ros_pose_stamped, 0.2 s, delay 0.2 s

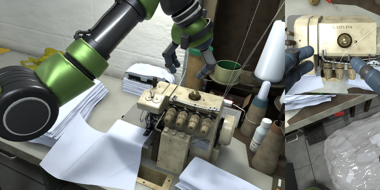R 608 -21 157, 41 39 -82, 52 -84 -15, 126, tips 0 -75 146, 12 74 147, -12 74 147. L 732 393 306, 21 29 -93, 64 -76 -9, 50, tips 0 34 146, 12 -34 147, -12 -34 147. Camera 433 -81 569, 30 79 -53, 94 -33 3
right_pose: {position: {x: 0.6082, y: -0.0211, z: 0.1568}, orientation: {x: -0.925, y: -0.238, z: -0.258, w: 0.147}}
right_gripper: {position: 0.1261}
right_thumb: {thumb_x: 0.0000, thumb_y: -0.0748, thumb_z: 0.1456}
right_index: {index_x: 0.0115, index_y: 0.0736, index_z: 0.1467}
right_middle: {middle_x: -0.0115, middle_y: 0.0736, middle_z: 0.1467}
left_pose: {position: {x: 0.7323, y: 0.3929, z: 0.3060}, orientation: {x: -0.926, y: -0.329, z: -0.151, w: 0.103}}
left_gripper: {position: 0.0502}
left_thumb: {thumb_x: 0.0000, thumb_y: 0.0337, thumb_z: 0.1456}
left_index: {index_x: 0.0115, index_y: -0.0335, index_z: 0.1467}
left_middle: {middle_x: -0.0115, middle_y: -0.0335, middle_z: 0.1468}

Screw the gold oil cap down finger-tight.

right_pose: {position: {x: 0.6081, y: -0.0213, z: 0.1568}, orientation: {x: -0.925, y: -0.238, z: -0.258, w: 0.147}}
left_pose: {position: {x: 0.7184, y: 0.3891, z: 0.3163}, orientation: {x: -0.927, y: -0.305, z: -0.177, w: 0.126}}
left_thumb: {thumb_x: 0.0000, thumb_y: 0.0342, thumb_z: 0.1450}
left_index: {index_x: 0.0115, index_y: -0.0326, index_z: 0.1467}
left_middle: {middle_x: -0.0115, middle_y: -0.0338, middle_z: 0.1468}
